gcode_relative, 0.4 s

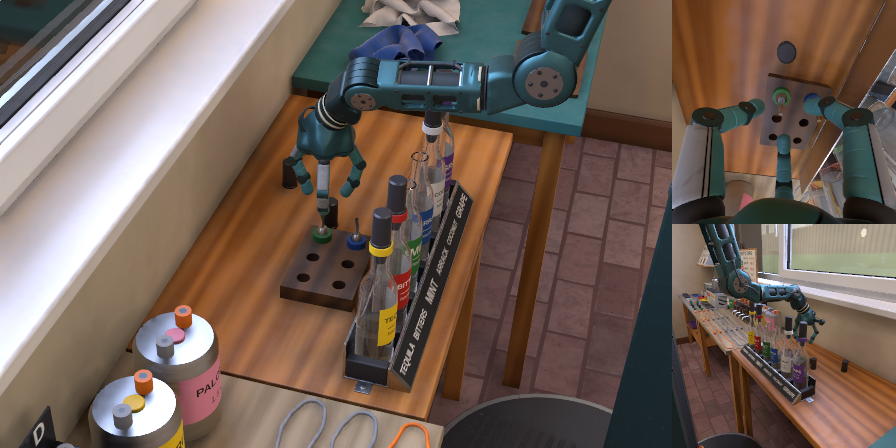R 466 94 115, -1 0 -100, -99 11 1, 53, tips 0 -35 152, 31 18 152, -30 17 152. Base. Camera -208 1405 1174, 36 -71 -60, -88 -46 3

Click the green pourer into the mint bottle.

G91 G1 X2.0 Y4.1 Z-6.8 A-0.3 B-0.5 C0.7 S53.1
